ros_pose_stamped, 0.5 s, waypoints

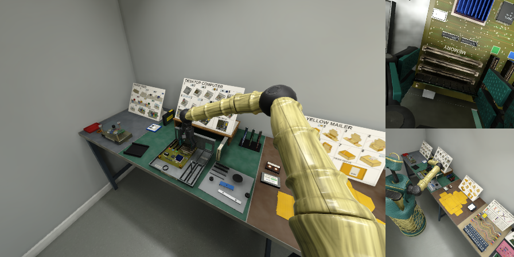R 872 -107 68, 0 1 -100, 63 78 1, 87. Base. Head -10 35. Camera 137 -17 727, 81 -14 -58, -17 -98 0
pose: {position: {x: 0.8715, y: -0.1067, z: 0.0679}, orientation: {x: -0.332, y: -0.943, z: -0.004, w: 0.001}}
gripper: {position: 0.0870}
base: {forward: 0.0000, left: 0.0000, turn_left: 0.000}
head: {pan: -0.174, tilt: 0.612}

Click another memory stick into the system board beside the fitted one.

pose: {position: {x: 0.8704, y: -0.1058, z: 0.0618}, orientation: {x: -0.336, y: -0.942, z: -0.003, w: 0.005}}
gripper: {position: 0.0775}
head: {pan: -0.172, tilt: 0.611}
